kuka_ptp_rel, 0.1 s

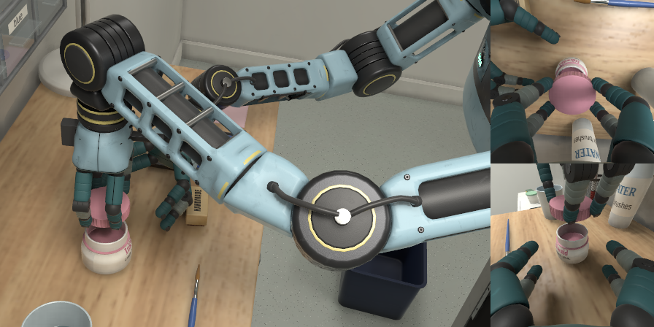R joints 33 6 -40 73 -107 41 -143, 570 117 59, 35 87 -36, 93 -37 0, 85, tips 19 -51 131, 19 51 131, -19 50 131, -19 -51 131. L joints 66 19 -48 62 -127 106 125, 595 180 111, 0 0 -100, -10 99 0, 46, tips 19 31 131, 19 -31 131, -19 -31 131, -19 32 131. Torso joints 816. Camera 422 755 691, 0 -77 -64, -99 -11 13

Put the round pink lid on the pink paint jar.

R: GRIP(85.8)
L: GRIP(31.6)
L: SET_index({index_x 0.0, index_y -1.8, index_z -0.1})
